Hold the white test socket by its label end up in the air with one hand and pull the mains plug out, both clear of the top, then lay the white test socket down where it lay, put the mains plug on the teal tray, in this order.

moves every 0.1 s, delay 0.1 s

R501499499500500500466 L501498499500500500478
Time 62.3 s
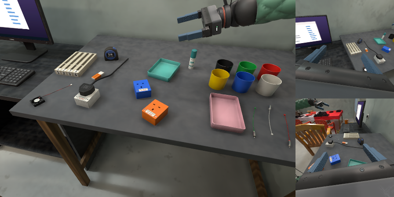C542 R528548392405529514510484598110e654485292 L347530365547529583581522446110e314531194

R499497497500500499500 L507501498499500500500
R495495494500500498500e495496502 L516505498497499501500
R491493490500500496500e495495502 L526509498494498502500
R489492488500499495500e495495502 L532511498493497502500
R488491488500499495500e494493501 L535512498492497502500
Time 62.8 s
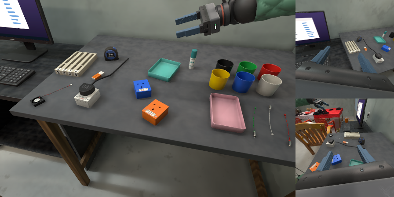C542 R525547390407533514509484598076e653484291 L354533364545535582582520447088e315526194

R488492488500500494500e493493501 L534512497492497502500
R487491488500500494500e492491501 L532512497493498502500
R486491487500499494500e488486501 L532512497493498501500
R486491486500499494500e486483500 L531512498493498501500
R487490487500499494500e487485500 L531511498493498502500
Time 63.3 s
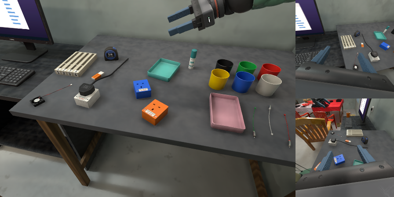C542 R518543384410543513506483598076e650479290 L371540364540547579584515448088e321503197

R488491487500500494500e486485500 L530510497493497502500
R487491487500500494500e482480499 L531510497493497502500
R487491487500499495500e479476497 L530510497494498501500
R486490487500499494500e477475497 L530511497494498501500
R486490486500499494500e476475495 L531512497493498501500
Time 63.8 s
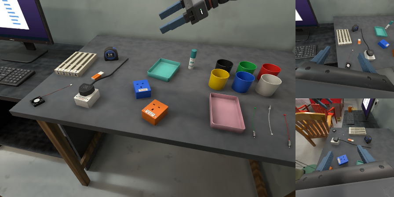C542 R510539378415552512503483598076e642468288 L386546363535557574586511451088e331478205

R486490486500499494500e477477495 L533511497492498502500
R486490485500499493500e480481496 L535512497492498502500
R485489485500500493500e479481496 L536512497492497502500
R485489485500500493500e478481496 L534512497492497502500
R487491486500499494500e480484497 L530511497493498501500e535467536
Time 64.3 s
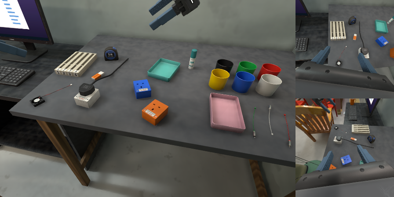C542 R502534371422562511500483599076e632456283 L403553362529568567588508454088e351451221

R488491488501499495500e484488499 L527510497494498501500e519483531
R486491487501500494500e485489499 L529511497494498501500e508492530
R485490486500500493500e484489499 L532512497493498502500e504496534
R485489485500499493500e483489499 L535515496492497502500e504497539
R486488485500499493500e483490499 L535516497491497502500e505497543
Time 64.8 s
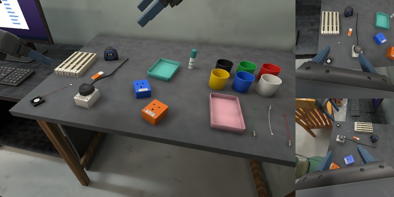C542 R495530365429570510498483599076e623448280 L418560361524577559590505456088e363441235

R485488484500499493500e482489499 L537520498491497502500e501502550
R483488483500499493500e480489499 L536524498490497502500e491512555
R482488483500499493500e481491500 L534530497490496502500e481524562
R483489484500499493500e483493502 L530534496490496501500e474534566
R487490487500500494500e487496503 L522533496492497501500e475535559
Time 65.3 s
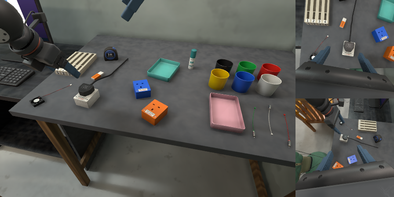C542 R486525357439579509494484598076e614442277 L436574360517587546592502462088e362444258

R491492489500500495500e490498504 L513527496494498501500e480532546
R495494492 L508517496496499501500e487523530
R499496495 L504506497
hold
L501498499
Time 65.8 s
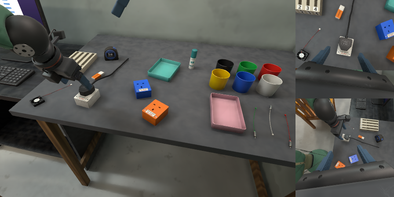C542 R482522353444582509493484598076e610439275 L441584358515591539593500464088e354456276

hold
hold
hold
R501497498
R501497498 L501497498
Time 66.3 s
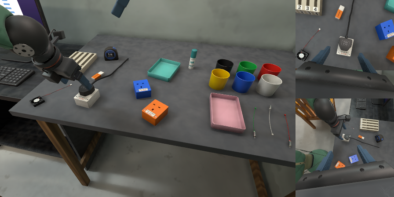C542 R482523354444582509492484598076e610440276 L441584358515591539593500464088e354456276

hold
hold
hold
L502507501e491514515
L503516502e482529526
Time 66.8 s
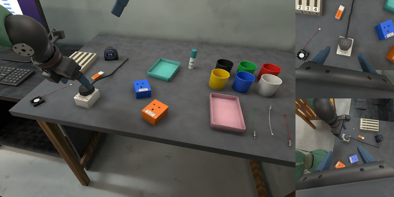C542 R482522354443582509492484598076e610440276 L441584358515591539593500464088e354456276

L503526503500499500500e474543534
L503531504e480542536
L503531503e491531534
R502498498500500500500 L503527502e500520529
L503520500e501514522
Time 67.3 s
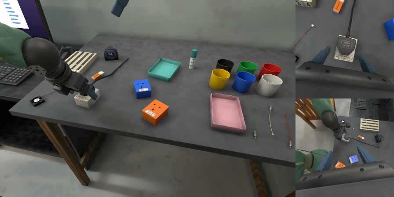C542 R482522353444582509492484598076e611440275 L443598360515591539594500465088e345473289

L502515499e500513517
L500506499e500507510
Le501503506
L500499499
L501499499500499500460
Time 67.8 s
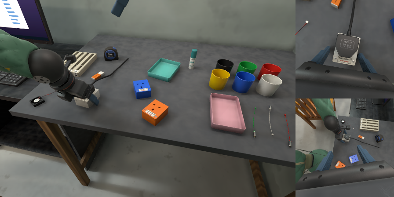C542 R482522353444582509492484598076e610439275 L442604361515591539594500465088e344477295

L501498499500499500460
L501498499500500500460
L501498499500500500460
L501499499500500500460
L500499499500500500490
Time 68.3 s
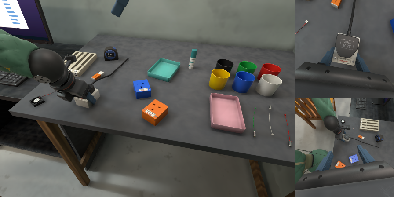C542 R482522353444582509492484598076e610439276 L443604361515591539594500465060e344477295

L500499499500500500490
L501499499500500500490
L501499499
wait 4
R500500499e500505510 L501488501501503500500
R500502499e502508514 L502477502502506499500
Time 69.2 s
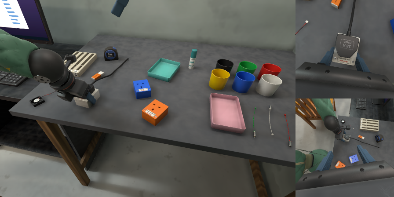C542 R482522353444582509492484598076e610439276 L443604361515591539594500465060e344477295

R500504499e503510516 L504465503503511499500
R501505499e502509515 L507459503503514499500
R500506499e499507514 L510460502504517499500
R499507500e497505512 L514466501505518498500
R498508500 L516474499505518498500
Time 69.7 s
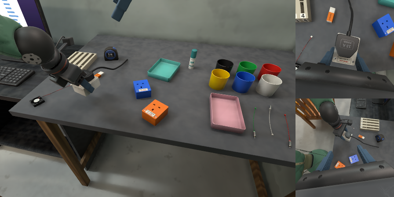C542 R482525354444582509492484598076e612442279 L445588362524589539585501447060e344469283

R498509501 L519478498504518498500
R499509500 L520482497504518499500
R500510500 L521482496505518499500
R500510500 L521482496505518498500
R499510500500500500500 L521482496504518498500
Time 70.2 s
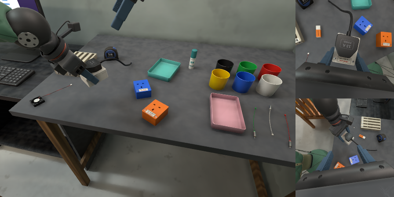C542 R481530354444582509492485599076e611443282 L454578361538585536564504423060e339473280

R498510500 L521482496504518498500
R499510501 L520483496505518498500
R500508500 L520483495505518498500
R500507500 L520482495504518498500
R500506499 L520482495504518498500
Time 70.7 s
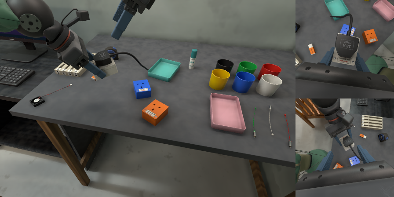C542 R480536355444582508492485599076e610445285 L465570360551581528536509407060e334483284

R499505499 L519484495504517498500
R499504499e494503508 L516486496504514498500
R500504500e494503508 L513488497503511499500
Re496503507 L507492497501507499500
hold
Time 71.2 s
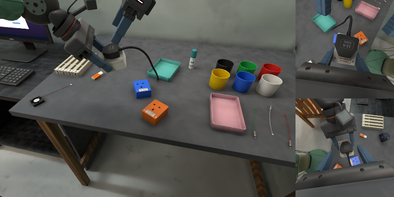C542 R479539356444582508492485599076e608445287 L473562358559579518510515402060e333490289

hold
hold
hold
hold
R502498498 L502498499
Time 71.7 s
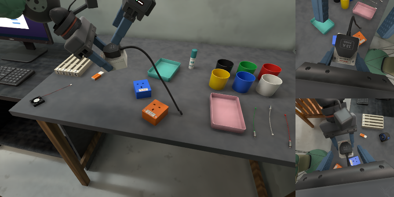C542 R479539356444582508492485599076e608445287 L473562358560578516507515401060e333491290

L502498498
L502498498
hold
hold
hold
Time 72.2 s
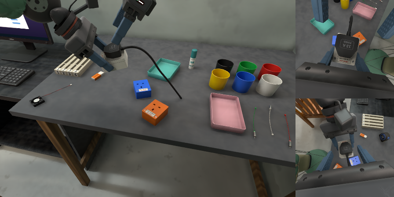C542 R479539355444582508492485599076e608445287 L474562358560579516507515401060e333490290

hold
R500507500
R498516501
R496523502499500500500
R496523503
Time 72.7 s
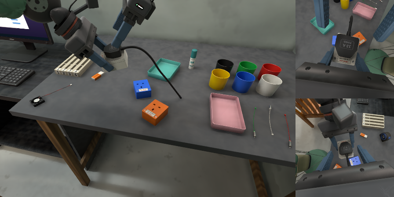C542 R479543356444582508492485599076e607446289 L474562358560579516507515401060e333490290

R497520502
R499514500
R500505499
hold
R501499499
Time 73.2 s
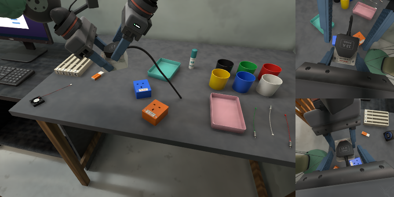C542 R477552357444582508492486599076e605448294 L474562357560579516507515401060e333490290

R501499499500500500460
R501499499500500500460
R501498499500500500460
R501498499500500500460
R501499498500500500490
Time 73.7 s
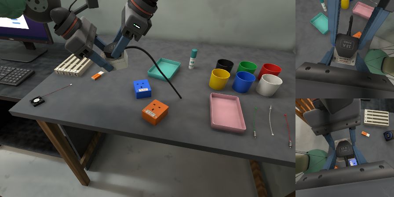C542 R477552357444582508492486599049e604448294 L474562357560578516507515401060e333490290

R501499498500500500490
R501499499500500500490
hold
hold
hold
hold
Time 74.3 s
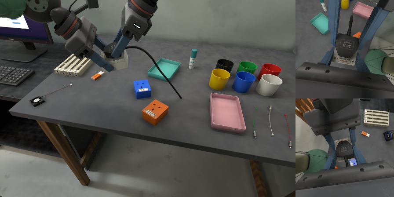C542 R477552357444582508492486599049e604448294 L474562358560579516507515401060e333490290

hold
R500495498e495499502
R499491497e495498500
R498488496e497499500
R498486496e500501502
R498484496e503502503
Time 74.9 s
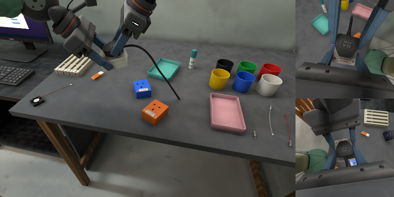C542 R477550357445583508493485599049e603446292 L474560357561578516507515401060e332491290

R498482496e504503502 L502505500500499502500
R497481496e505504502
R498479496 L502505500
R500481496
R503481496
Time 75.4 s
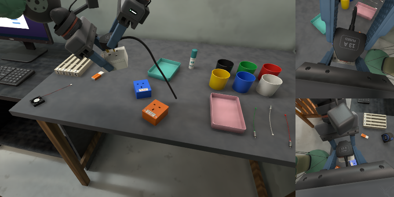C542 R475544356444583508492486599049e604445290 L474562358560578517508515401060e333490290

R515478497
R527477498
R523484498
L502498499
hold
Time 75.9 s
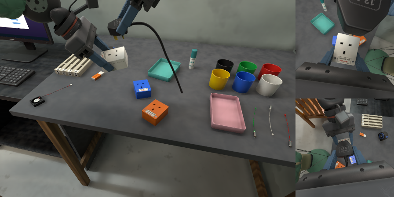C542 R483535355444582508492486599049e612445284 L474562358560579517508515401060e333490290

hold
R500499499
hold
hold
hold
